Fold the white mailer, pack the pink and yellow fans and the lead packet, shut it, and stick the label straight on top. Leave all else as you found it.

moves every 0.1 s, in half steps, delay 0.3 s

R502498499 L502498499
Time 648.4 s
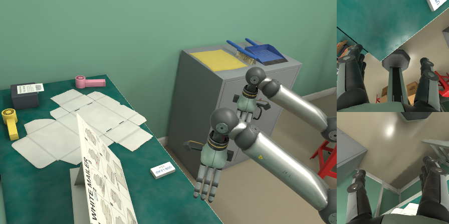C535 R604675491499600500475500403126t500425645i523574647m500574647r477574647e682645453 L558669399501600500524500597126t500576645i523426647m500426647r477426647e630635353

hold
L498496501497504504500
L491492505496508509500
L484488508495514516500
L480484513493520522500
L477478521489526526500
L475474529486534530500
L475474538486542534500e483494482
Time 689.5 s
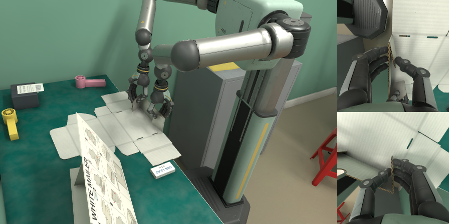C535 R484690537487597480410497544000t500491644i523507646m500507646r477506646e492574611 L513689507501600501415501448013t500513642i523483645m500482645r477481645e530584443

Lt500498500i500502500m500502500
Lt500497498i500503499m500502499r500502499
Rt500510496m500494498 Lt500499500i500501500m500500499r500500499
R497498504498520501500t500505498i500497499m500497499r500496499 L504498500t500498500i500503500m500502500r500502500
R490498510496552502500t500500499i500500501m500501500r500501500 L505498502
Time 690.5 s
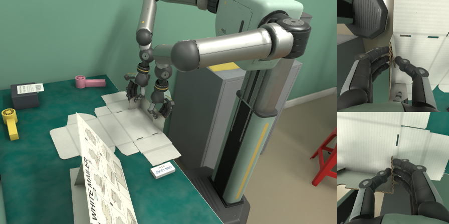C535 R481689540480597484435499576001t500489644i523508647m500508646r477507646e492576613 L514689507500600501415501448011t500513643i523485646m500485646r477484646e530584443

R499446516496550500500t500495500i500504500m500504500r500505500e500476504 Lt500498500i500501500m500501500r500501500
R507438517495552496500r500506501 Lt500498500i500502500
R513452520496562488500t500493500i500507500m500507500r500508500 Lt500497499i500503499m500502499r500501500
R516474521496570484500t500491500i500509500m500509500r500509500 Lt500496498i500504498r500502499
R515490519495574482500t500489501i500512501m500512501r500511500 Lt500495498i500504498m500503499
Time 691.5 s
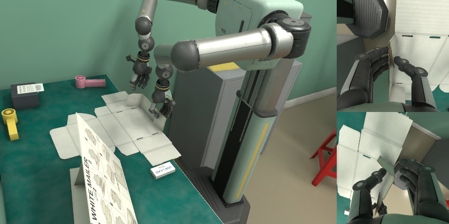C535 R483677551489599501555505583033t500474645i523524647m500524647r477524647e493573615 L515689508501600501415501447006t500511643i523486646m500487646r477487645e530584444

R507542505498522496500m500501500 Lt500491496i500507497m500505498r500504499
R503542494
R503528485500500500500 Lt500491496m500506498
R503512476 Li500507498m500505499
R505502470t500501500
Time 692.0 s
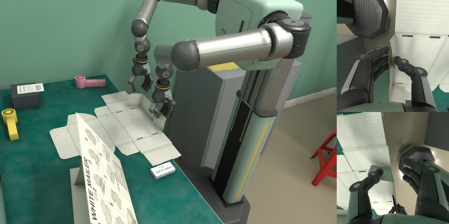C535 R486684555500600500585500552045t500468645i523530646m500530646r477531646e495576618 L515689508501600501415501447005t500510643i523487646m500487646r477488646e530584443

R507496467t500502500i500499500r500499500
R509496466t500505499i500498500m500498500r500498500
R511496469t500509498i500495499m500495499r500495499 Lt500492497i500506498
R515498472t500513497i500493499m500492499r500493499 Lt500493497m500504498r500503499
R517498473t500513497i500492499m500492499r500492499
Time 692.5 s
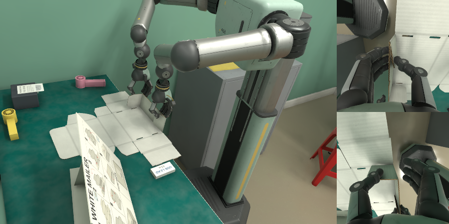C535 R487687548500600500585500552044t500469645i523530646m500531646r477531646e493579612 L515689508501600501415501447005t500510643i523487646m500488646r477488645e530584443

R519498476t500511497i500493499m500493499r500493499
R520500478t500507498e491500475 Lt500494498m500504499
R519500481t500502500i500499500m500497500r500497500
R519500481t500502500i500497500m500496500r500496500 Lr500502499
R519502485t500503500i500496500m500496500r500496500
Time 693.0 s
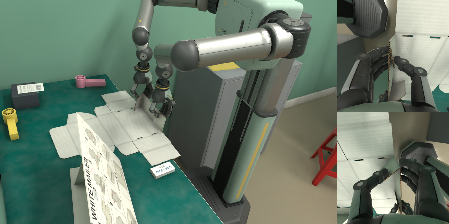C535 R490687541500600501585500552023t500482642i523521645m500523645r477523646e490581606 L515689508501600501415501447005t500511643i523487646m500487646r477488646e530584443

R519502490i500497500
R519504492t500505499i500496500m500496500r500496500 Lt500494498i500505499m500503499r500502500
R515502494t500505499 Lt500495498
Rt500506498i500497499m500497499r500497499
Ri500497499m500497499r500497499 Lt500496498i500504498m500503499r500502499
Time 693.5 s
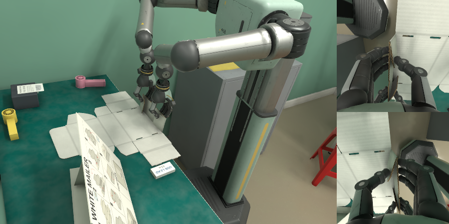C535 R495688537500600500585500552015t500485642i523518645m500518645r477518645e489582601 L515689508501600501415501447006t500511644i523487646m500487646r477487646e530584444

Rt500506498i500496499m500496499r500495499 Lt500497499m500502499
Rt500501500i500498500m500498500r500498500 Li500503498r500501499
Rt500499502i500500501m500500501r500500501 Lt500498499m500501499
Rt500500501i500499500m500499500 Lt500497499m500502499r500501500
Rt500501500i500499500m500499500 Lt500496498
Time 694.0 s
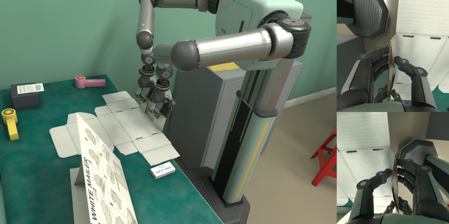C535 R496688537500600501585500552007t500490641i523514645m500514645r477514645e489582601 L515689508500600501415501447006t500511644i523487646m500487646r477487646e530584444

Rt500501500i500498500r500498500 Lt500495498i500504499m500503499r500502500
Rt500503500m500498500 Lt500494498r500503499
Rt500503499i500497499r500497499 Li500505498m500504499
Rt500504499m500497499
Ri500496499m500496499r500497499 Li500505498
Rt500504499 Lt500495498m500503499
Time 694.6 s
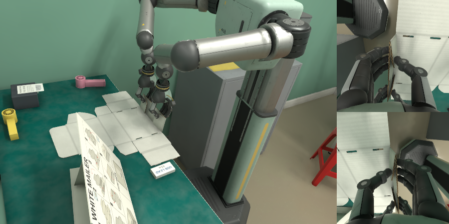C535 R496688537500600500585500552007t500489642i523514646m500514645r477514646e489582601 L515689508500600501415501448006t500511644i523487646m500487646r477487646e530584444

Lt500496498i500504499
hold
Lt500496499r500502500
Rt500504498 Lm500502500
Lt500496499
Li500503499
Lt500498499m500501499r500501499
Lt500499499i500502499r500500499
Lt500499500
Li500501499m500501500
Lt500497499i500503499r500501500
Lt500495498m500502499r500502500
hold
hold
Lt500496499
R502500499 Lt500497499m500502500
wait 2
R497498499i500497500m500497500r500498500 L502498495t500498499i500502499m500501499r500501499
R494498501t500501500i500499500m500499500r500499500 L502496492t500499500i500501500m500500499r500501500
R492498502t500499500i500501500m500501500r500501500 L502496490t500501500i500499500m500499500r500499500
R493498504 L501496488
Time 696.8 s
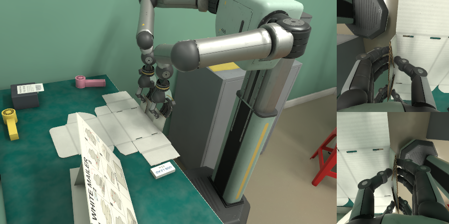C535 R496688537500600501585500552005t500490642i523513645m500513646r477513646e489582601 L515689508500600501415501448007t500511644i523487647m500487647r477487646e530584444

R493496504t500499500i500501500m500501500r500501500 L501496488t500501500i500499500m500498500r500498500
R493496504t500499500i500502500m500501500r500502500 L502496490t500501500i500499500r500498500
R493496504t500496500i500504500m500504500r500504500 L503498489t500504500i500496500m500496500r500496500
R494496506t500489501i500508500m500509500r500508500 L505498488t500510500i500492500m500493500r500493500
R495498507t500482501i500511500m500514500r500511500 L507498487t500515500i500488499m500490500r500490500
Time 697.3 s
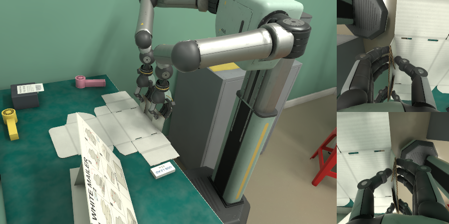C535 R494688538500600500585500552008t500489643i523515646m500515646r477515646e489582601 L515689506501600501415501448009t500513644i523486647m500486647r477486646e530584442

R495498507t500477501i500512500m500515500r500512500 L505496488t500519499i500488499m500489500r500489500
R495498507t500476500i500512500m500512500r500512500 L505496488t500518499i500489500m500488500r500488500
R493496508t500488500m500506500r500508500 L507498487t500511500i500492500m500490500r500490500
R490496515t500497500 L510498481t500504500m500494500r500494500
R486496521t500503501 L515498474t500500501
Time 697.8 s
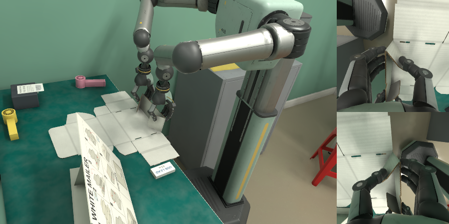C535 R491688539500600500585500552035t500474644i523525646m500527646r477525646e489581603 L515688503500600501415501448032t500526645i523475646m500476646r477476646e531583439

R486498525 L519498472
R486492525t500499501i500504501m500504501r500504501 L519490472i500501500m500501500r500501500e507486476
R496466518t500494500i500507500m500507500r500507500 L512452480t500498500
R505440509t500491500i500509500m500510500r500509500 L502420483499506503500t500494499i500503500m500503500r500503500
R510442488i500507500m500507500r500507500 L483440468503530514500t500497500r500502500
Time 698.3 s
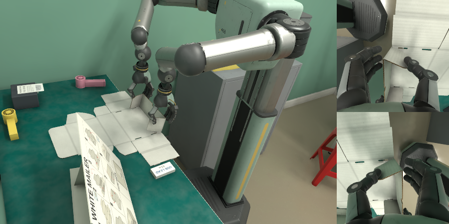C535 R488687544500600500585500552051t500464645i523533646m500533646r477533646e491580608 L518688498500600501415501448050t500535645i523467646m500467646r477467647e533583433

R506458468 L467478450508552528500t500496499r500502500
R500478444e477488449 L458506438509562534500t500500501
R495494430e475496432 L455514436509564534500e559498415
R492502425e476504425 L453516437509566534500t500501500e570502411
R496508428 L454514438510566536500e580508412
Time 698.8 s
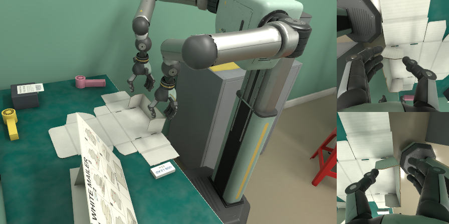C535 R487676544500600500585500552068t500457645i523542647m500542647r477542647e491575610 L515676490490599504406492467044t500531645i523470646m500470647r477470647e537572421

R497516434 L455516440510566536500e580514424
R496526441 L455516440510564536500e572514439
R496540450 L452516439511566537500e570528449
R496550463 L451516438510566536500e553538467
R500560482 L451518438510564536500e527528486
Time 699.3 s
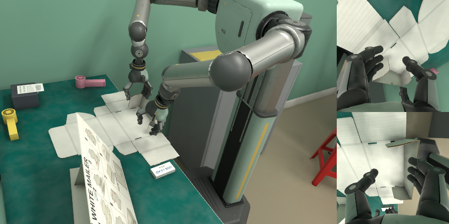C535 R485677525500600501585500552069t500456645i523543647m500542647r477542647e485576591 L501681473469592525410463523044t500532645i523470646m500470647r477470647e556573399

R501564497 L454514443509560534500
R502540504 L473508467505538522500
R502512504
hold
R504498503
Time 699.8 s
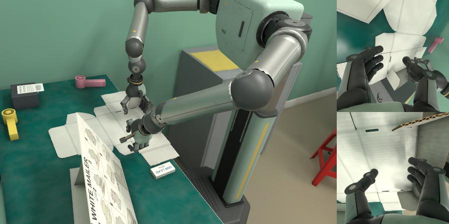C535 R484692516500600501585499552069t500456645i523543647m500542647r477542647e485585580 L488685457465577554454436562044t500532645i523470646m500470647r477470647e566579392

L503498501500500500500
hold
hold
R499500503
hold
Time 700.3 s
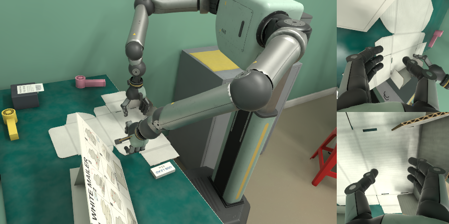C535 R485694516500600500585500552069t500456645i523543647m500542647r477542647e486586580 L487685455466575556460434564044t500532645i523470646m500470647r477470647e566580392

hold
hold
R513522507500498500500 L500516500
R520542512500496500500 L500534500498498501500
R517540511 L503542501
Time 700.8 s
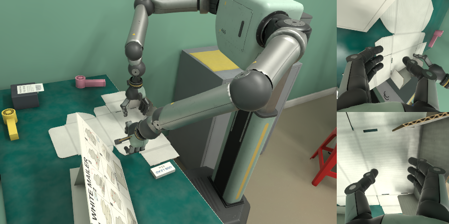C535 R484694517500600500585500552069t500456645i523543647m500542647r477542647e486586580 L487685455466575556460434564044t500532645i523470646m500470647r477470647e566580392

R507524505496498502500 L501536502
R504508503490500512500 L504524503
R507502505484500525500 L503512501
R509502504480500531500 L501508502
R509502504481500528500 L497504504
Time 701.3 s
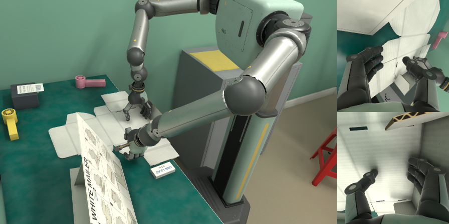C535 R487701518499600499584501554070t500456645i523543646m500543646r477543646e487590581 L487694455465575556460434564044t500532645i523470646m500470647r477470647e565585394

R506504503487502518500 L489502517
L478500532
R500506500 L476498540
R499506498500500500500 L477498537t500499500i500501500m500502500r500502500
R496508497506500490500 L489500522m500501500r500501500
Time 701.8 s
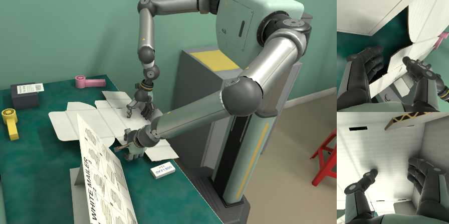C535 R488700519479597487581525552070t500455645i523542646m500543646r477543646e488591591 L485696458465575556460434564044t500532645i523470646m500470647r477470647e563587396

R494512497514500479500 Lt500494499i500503499m500503499r500503499
R493514495517500473500r500501501 L504498498t500498500i500502500m500501500r500501500
R494514497518502475500i500501501m500501501 L502496499497498499500t500496500i500502500m500502500r500503500
R497510499510502485500 L494482510489500492500t500493498i500504499m500504499r500505499
L487468523482500487500t500501500i500500501m500501500r500501500
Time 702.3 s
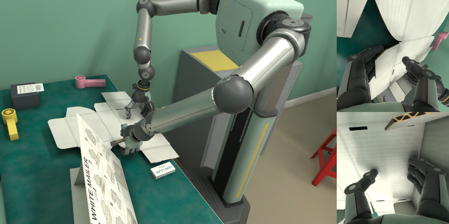C535 R488700519487599492583515554070t500455645i523543646m500543646r477543646e487591587 L481696464465575556460434564042t500531645i523471646m500471646r477471646e559589400

R504508503500500500500t500499501 L481464533476500485500
Re500500491 L479470538474500485500i500499501m500499501
Ri500499500m500499500 L476478540475500484500
L474486541476500485500t500501501
Ri500500499 L474494541476500485500i500501499
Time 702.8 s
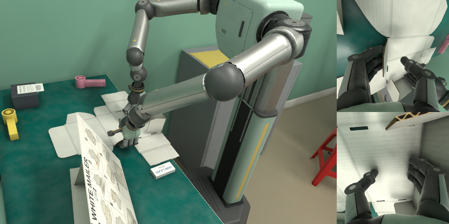C535 R487701518500600500584500554070t500456645i523543647m500543647r477543647e487591581 L479691468472585544454448572038t500528644i523472647m500472647r477472647e552582404

L474502541476500485500
L476510540476500485500r500501500
L478518539477500487500
Rt500499500 L478528539484500491500
L480534535491500496500i500501500m500502499
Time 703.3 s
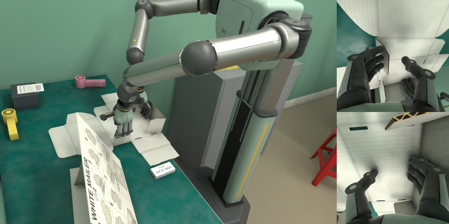C535 R487701518501600500584499554070t500455645i523543646m500543647r477543647e487590580 L472690478485596524448471581041t500530645i523471647m500471647r477471647e536576424

L489522522
hold
Rr500501500 L501500497500500500500
Lm500499500
hold
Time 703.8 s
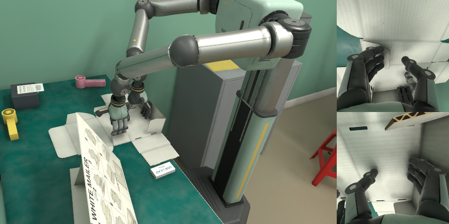C535 R487701518501600500584499554070t500455645i523543646m500543647r477543647e487590580 L467696486491599514447483583039t500530645i523472646m500472646r477472647e529581445

Li500499500
Rt500500499
Rm500500499
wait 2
Rm500500501 Lr500499500
Ri500500501
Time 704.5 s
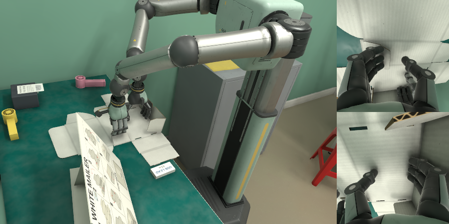C535 R487701518501600500584499554070t500455644i523543646m500543646r477543646e487590580 L467696486491599514447483583040t500530645i523472646m500472646r477472647e529582445

hold
Rt500500501
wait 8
Rm500501500
hold
hold
hold
hold
L520476474507500505500
Rr500501501 L537454451517500511500
L555450459521500514500
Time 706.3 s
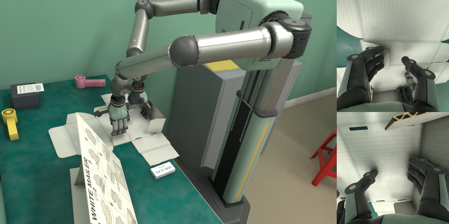C535 R487701518501600500584499554070t500455645i523543647m500543646r477543646e487590580 L467696486491599514447483583040t500530645i523472646m500472646r477472647e529582445

L573454484523500513500e553468390
L585456507519500510500e552474411
Rr500500501 L593462514515500508500
Rm500499500 L600482501513500507500
Ri500499500 L601504478511500508500
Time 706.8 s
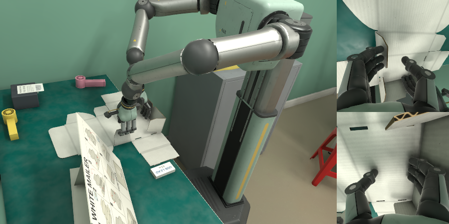C535 R487701518500600500584499554070t500456645i523543647m500543647r477543647e487590580 L478686479482594528449467580040t500530645i523472646m500472646r477472647e538574420

L599514465512500505500e586532423
L598518462512502505500e597538426
L598520459510502506500e603534434
L598520459510500506500e616538441
L598520462510500506500e620536450
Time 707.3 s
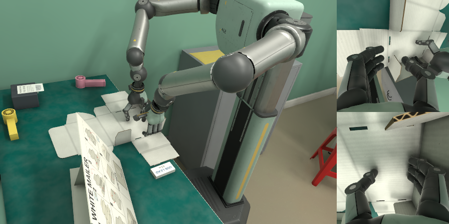C535 R487701518501600500584499554070t500455645i523543647m500543647r477543647e487590580 L504683477475589538452455575040t500530645i523472646m500472646r477472647e558575398

L598520462510500506500e628532459
L597520460509500504500e627524471
L590522464507500505500e619518482
Rr500501500 L555542480505500504500
L515560499
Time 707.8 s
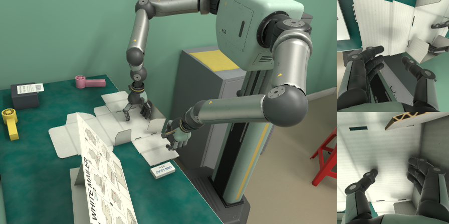C535 R487701518501600500584499554070t500455645i523543647m500543647r477543647e487590580 L531689466471584546455445571040t500530645i523472646m500472646r477472647e590584383

L491558516
Ri500501500 L482542525
L479516534
L478490539499500498500
L479460529495500496500
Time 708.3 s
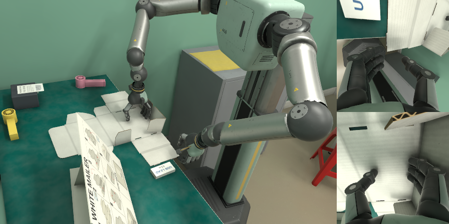C535 R487701518501600500584499554070t500455645i523543647m500543646r477543646e487590580 L543701462469581549457442569040t500530645i523472646m500472646r477472647e602592382

L481434515491500496500i500501500
Rr500501501 L472426506491500496500
Rt500499499i500499500 L462430504490500494500e454458502
L452434507490500494500
L446438508490500494500m500501500
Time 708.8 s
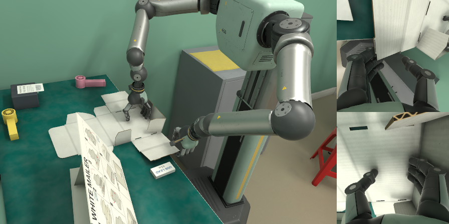C535 R487701518500600500584500554070t500456645i523543647m500543646r477543646e487590580 L537695469470583547455445570040t500530645i523471646m500472646r477472647e594592383

L444442514490502494500
L442446519490502494500r500501500
Rt500500501 L443450528492500493500
L442454535490500494500i500502501m500502501
L446460547489500492500
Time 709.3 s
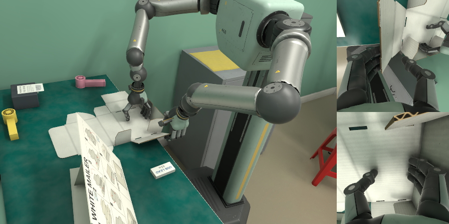C535 R487701518501600500584499554070t500455644i523543647m500543646r477543646e487590580 L524678471475588539453453575041t500530645i523471646m500471646r477471647e580581385

Rm500499501 L452468559489500492500i500502500e406466566
L453474573487500493500e403474581
L452480575487500493500m500501499e409482589
L470490550e444488561
L490494519497500499500e479492525
